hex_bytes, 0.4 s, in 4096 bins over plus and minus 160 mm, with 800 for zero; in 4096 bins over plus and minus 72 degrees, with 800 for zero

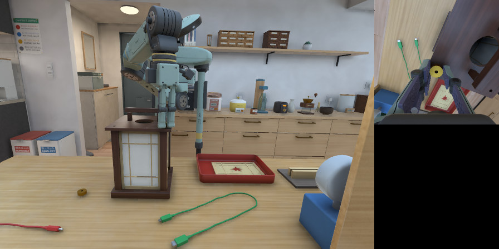R -61 115 518, 0 100 -1, -42 1 91, 24. Base. Camera 1159, 1 24 97, 100 -3 0

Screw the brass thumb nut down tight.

7F67FB8027F4802D95D88800800800
